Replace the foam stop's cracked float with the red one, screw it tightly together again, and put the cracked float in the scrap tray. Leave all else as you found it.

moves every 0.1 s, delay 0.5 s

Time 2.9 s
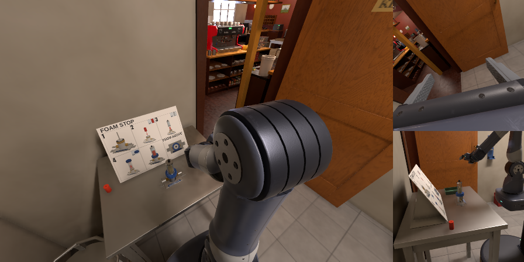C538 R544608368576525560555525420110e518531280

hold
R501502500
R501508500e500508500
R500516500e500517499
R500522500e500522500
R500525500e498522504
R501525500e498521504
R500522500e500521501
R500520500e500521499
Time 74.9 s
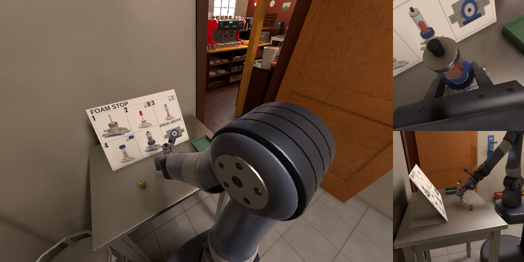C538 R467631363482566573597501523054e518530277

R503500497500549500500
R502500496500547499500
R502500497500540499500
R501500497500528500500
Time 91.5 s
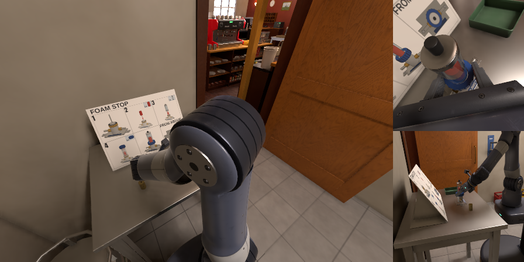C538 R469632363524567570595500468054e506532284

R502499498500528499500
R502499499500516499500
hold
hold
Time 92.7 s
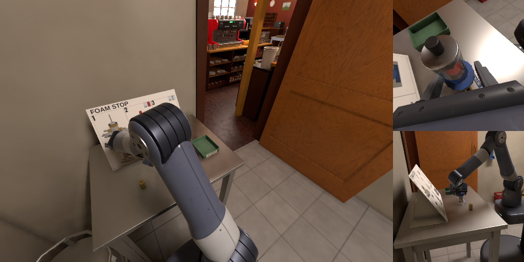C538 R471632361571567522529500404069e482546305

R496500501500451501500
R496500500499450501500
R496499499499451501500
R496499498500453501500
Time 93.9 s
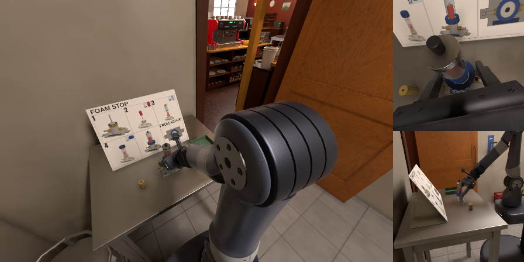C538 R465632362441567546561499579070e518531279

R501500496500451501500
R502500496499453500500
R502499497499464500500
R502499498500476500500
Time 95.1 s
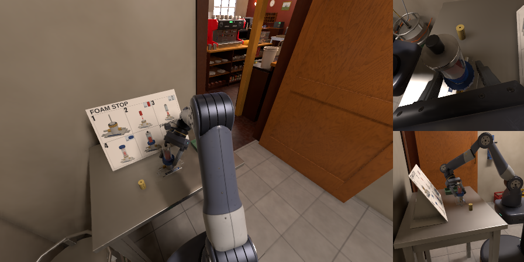C538 R467632358458567439418500557070e508547324

hold
R500499499500504500460
R499499500500510500460
R499499501500524500460
R498499502500537500460
R497499503500543500490
R498499504500544500490
R498499504500544500490
R499499504500544499500
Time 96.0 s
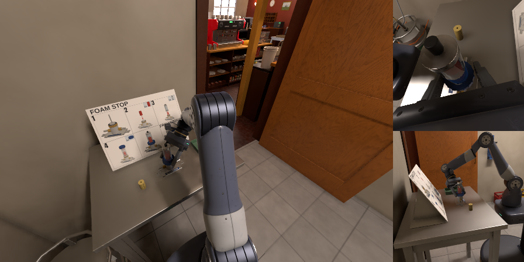C538 R466632358453567442422500563057e509546323

R499499504500543499500
R500499503500543499500
R500499503500544499500
R501499503500544500500
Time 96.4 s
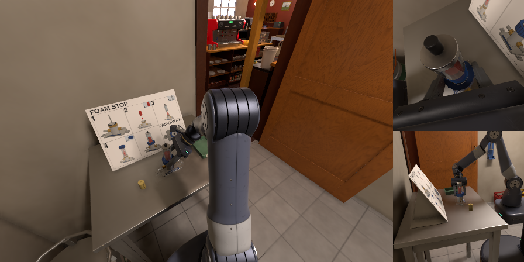C538 R465632359429567479471500596054e515538309

R502499502500543500500
R503499502500543499500
R503499501500542499500
R503499501500542499500
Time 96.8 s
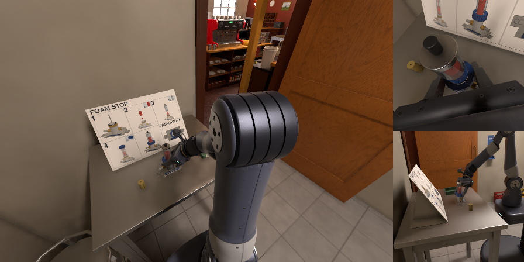C538 R465632361431567527536500593054e517532289

R503499500501543499500
R503499500501541499500
R503499499500535499500
R502499499500528499500
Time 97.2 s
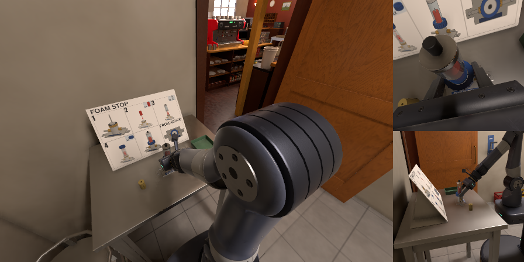C538 R466632363463567564587501549054e518530277

R502499498500523499500
R501499498500520499500
R501499498500519499500
R501499498500519499500
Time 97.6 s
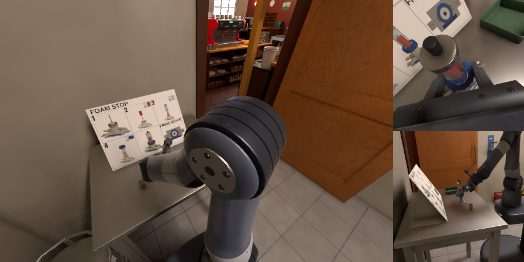C538 R468632363509567573599501487054e509532283

R501499498500519499500
R501499498500518499500
R501499498500515500500
R501499501500494500500
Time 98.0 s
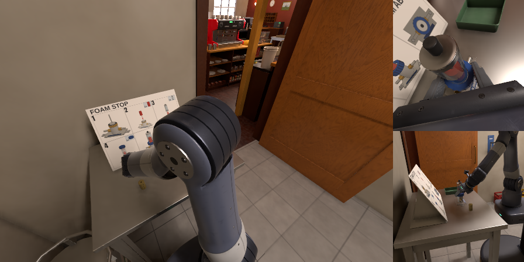C538 R469632363534567565588501453054e499534288

hold
hold
hold
hold
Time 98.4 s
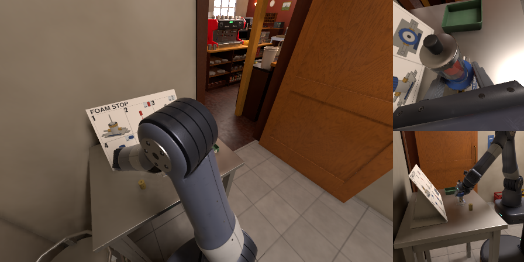C538 R470632362550567554573500432055e492537293

R503499501500505500500
R503499501500511500500
R503499500500512500500
R503499501500509500500
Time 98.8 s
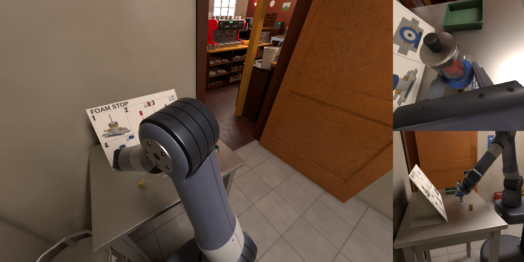C538 R470632362548567556576500435055e493537292

R503499500500506500500
hold
hold
R502499500501503500513
hold
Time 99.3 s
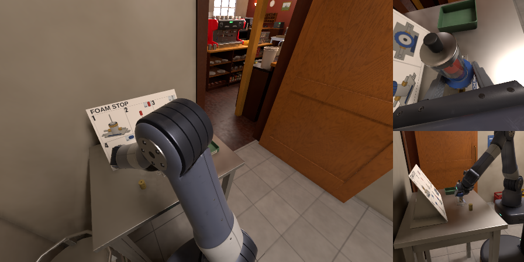C538 R470632362553568551569500428055e491538294

hold
hold
R499498499500501500506
R496494496
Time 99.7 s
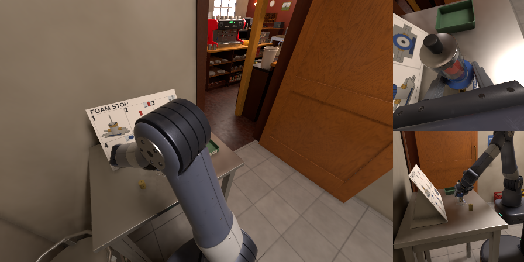C538 R470632362554568549567500426055e490538294

R490487491
R484478485
R481476482
R482477482
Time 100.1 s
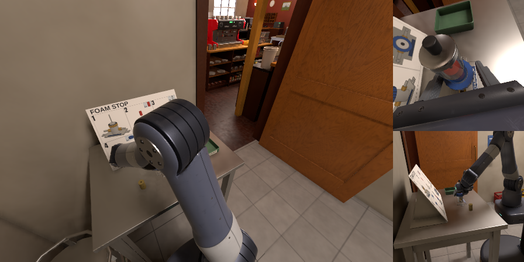C538 R470632362556567549565501424068e490539295

R486482485499496500500
R490487488499488500500
R492492489500482500500
R493496487500479500500
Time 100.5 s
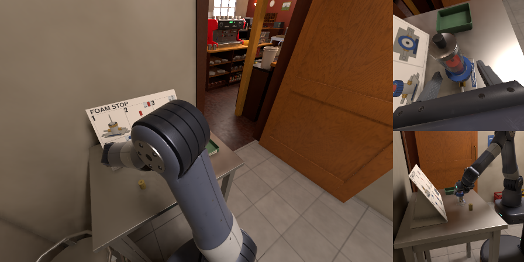C538 R466627358556567548565501424074e490538292

R494499487499479500474
R495501490499482500500
R495503492499482500500
R494505490499478501500
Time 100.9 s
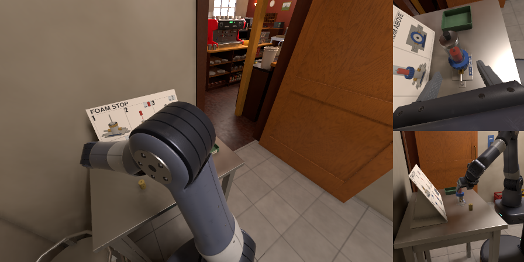C538 R459618351552568552571500429074e493536287

R493506488499476501500
R493507486499475500500
R493508486499475500500
R493508487499476501500
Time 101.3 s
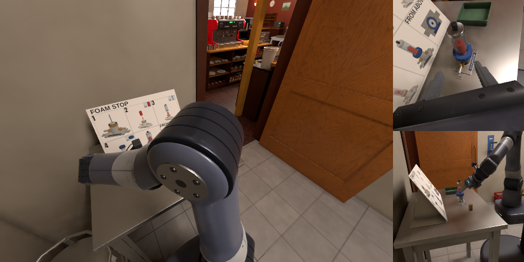C538 R455618346534568565588500453060e501533281

R494508488499479501500
R495508489499483500500
R495511488499483500500
R494516486499480500500
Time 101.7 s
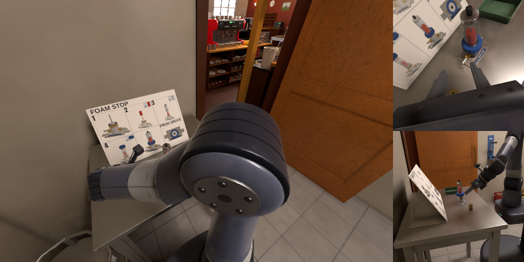C538 R452621341510568572599499487048e510531277

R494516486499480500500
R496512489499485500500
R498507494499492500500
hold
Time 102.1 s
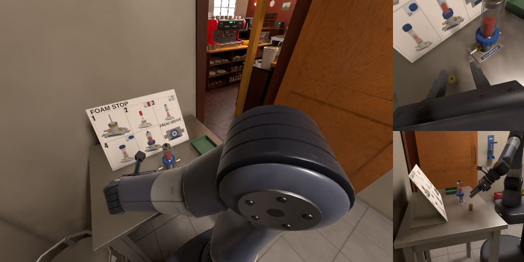C538 R449624336487569571598500519048e518530274

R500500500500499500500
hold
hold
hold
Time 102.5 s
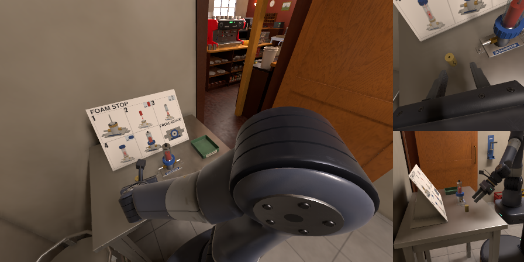C538 R446630330469570564590500544048e521530273

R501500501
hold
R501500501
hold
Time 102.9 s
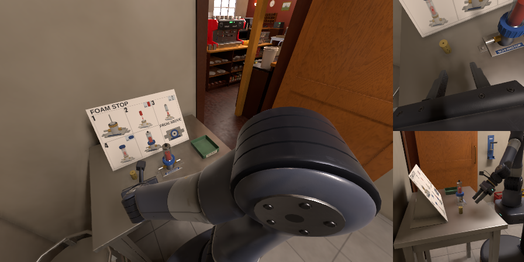C538 R446631330467570563588500547048e521530273

hold
R497500503
R493500507
R485500513
R480500517
R477500519
R478500518
R484500513
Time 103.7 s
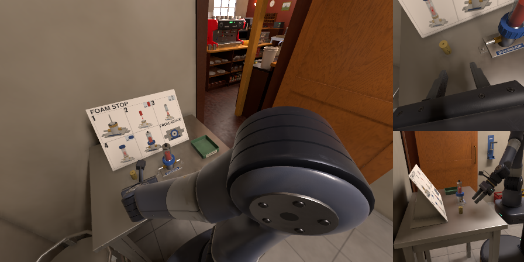C538 R445631331467570563588500547048e520530273

R490499509
R496499504
hold
hold
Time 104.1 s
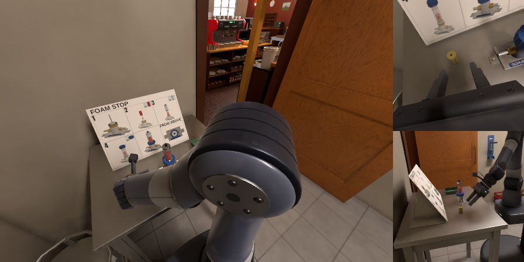C538 R436632338467570563588499547048e511531277

hold
hold
hold
hold
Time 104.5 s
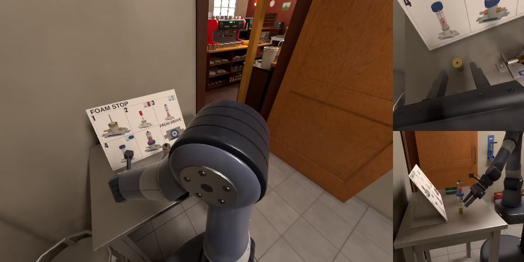C538 R432632341467570563588500547048e506532279

R499504504
R496509508
R493514513
R492516515500501501500
R494514513
R495510509
R498505505
hold
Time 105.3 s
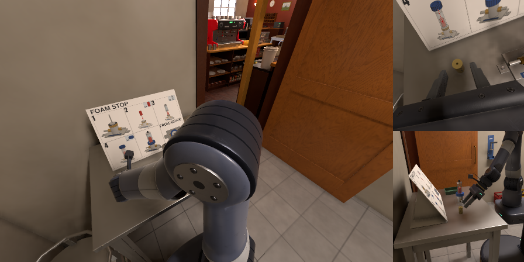C538 R431634343467570563588499547048e504532281

R501499500
R501499500500500500460
R501499500500500500460
R501499500500500500460
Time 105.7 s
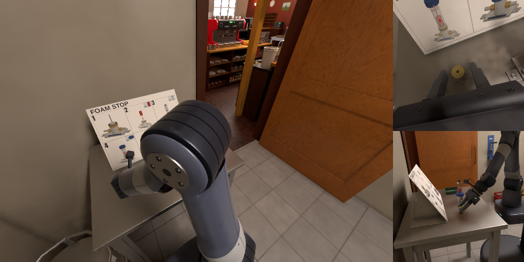C538 R428640349467570563589500546048e496535286

R501500500500500500460
hold
hold
hold
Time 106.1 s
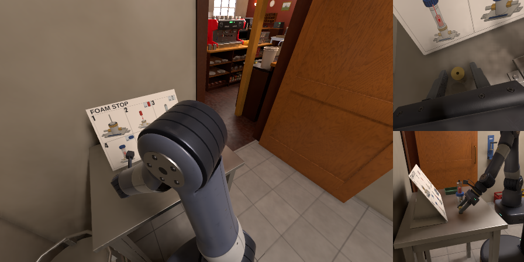C538 R428640349467570563589500546044e495535286

hold
R501493500
R502485500
R506475498500501500500
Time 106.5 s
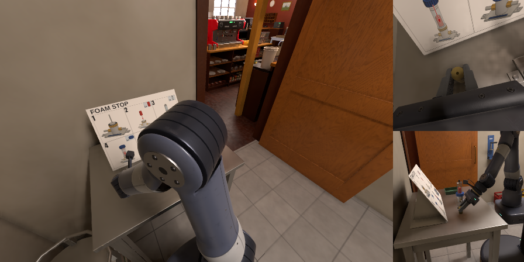C538 R428640349467570564589500546021e495535286

R514470494500502500500
R530479488500506500500
R544491483500509500500
R552497484500511500500
R555499490500511500500
R557499500500513500500
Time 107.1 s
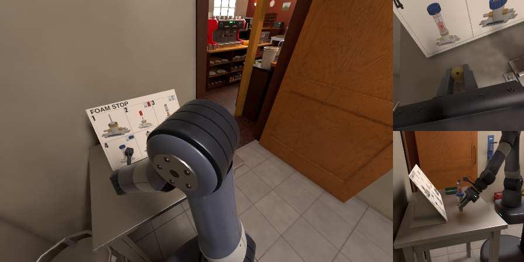C538 R429634349468570564589500545021e501533283

R557499509500515500500
R555499517500516499500
R554499522500516499500
R551498527500516500500
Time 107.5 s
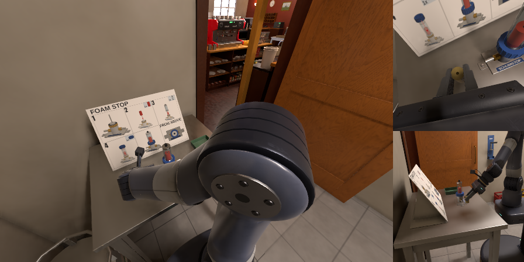C538 R445628342475570567594500535021e516530275

R549498530500516500500
R546498535500516500500
R543499538500515499500
R538499542500512499500
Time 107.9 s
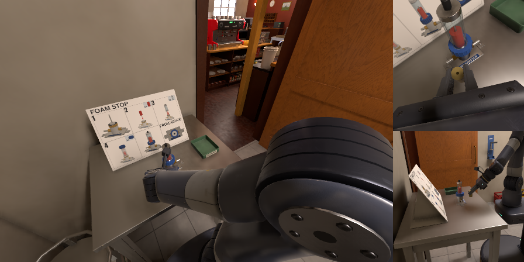C538 R467628344487570570598501518021e528531268

R533499545501510499500
R528499549501509500500
R523499550501509500500
R521499549500509500500
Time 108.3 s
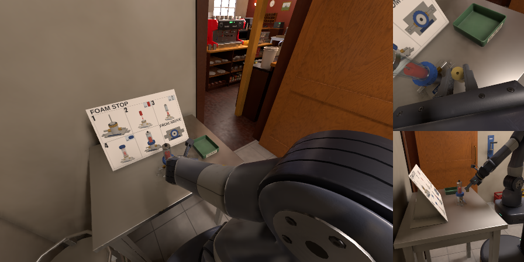C538 R491627357505570571600501492021e527531265

R518500544500508500500
R512504529501505499500
R505507513
R501505504
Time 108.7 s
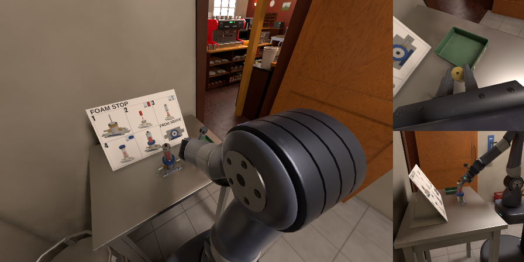C538 R505627376516570569597501476021e519530276

R501502501
hold
hold
R500505500
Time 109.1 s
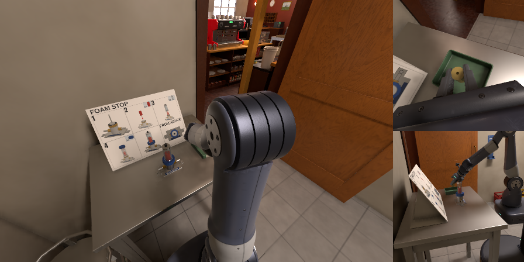C538 R513628393524571567594500466021e516532291

R500512500
R500519500
R500522500
R500518500
